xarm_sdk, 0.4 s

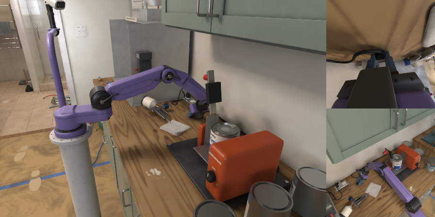R 642 126 880, 1 71 -71, -100 2 0, 27. Camera 63 -869 1447, 34 84 -42, 93 -37 0
arm.set_servo_cartesian([642.0, 126.1, 880.4, 179.9, 45.1, -91.0])
arm.set_gripper_position(244)

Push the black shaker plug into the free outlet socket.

arm.set_servo_cartesian([641.7, 125.8, 889.5, 181.6, 44.1, -88.8])
arm.set_gripper_position(0)
